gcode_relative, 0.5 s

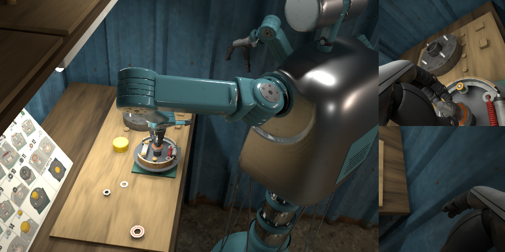R 454 -171 253, 0 0 -100, 100 0 0, 96, tips 15 -12 123, 21 106 124, 4 106 125. L 390 289 115, 0 -2 -100, -95 30 0, 21, tips 15 -28 124, 24 -64 126, 7 -64 125. Base. Camera -364 869 962, 56 -54 -63, -65 -76 7

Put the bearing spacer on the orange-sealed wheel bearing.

T2 G91 G1 X0.0 Y-0.3 Z-7.5 A0.0 B0.0 C0.0 S6.3
